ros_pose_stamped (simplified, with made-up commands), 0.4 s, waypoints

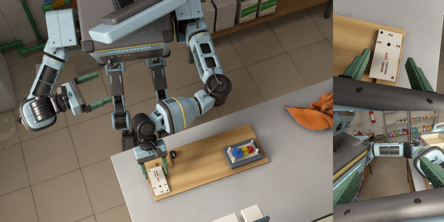R 406 -106 335, -33 94 -7, 94 33 6, 110. L 629 40 62, 52 10 -85, 18 -98 0, 66. Camera 1322 68 1659, -51 2 -86, 13 99 -5
right_pose: {position: {x: 0.4062, y: -0.1064, z: 0.3353}, orientation: {x: -0.405, y: -0.609, z: -0.413, w: 0.542}}
right_gripper: {position: 0.1100}
left_pose: {position: {x: 0.6287, y: 0.0397, z: 0.0617}, orientation: {x: -0.958, y: -0.089, z: -0.272, w: 0.025}}
left_gripper: {position: 0.0663}

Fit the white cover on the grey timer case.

right_pose: {position: {x: 0.4062, y: -0.1063, z: 0.3353}, orientation: {x: -0.405, y: -0.609, z: -0.413, w: 0.542}}
left_pose: {position: {x: 0.6434, y: 0.0441, z: 0.0309}, orientation: {x: -0.960, y: -0.090, z: -0.266, w: 0.023}}
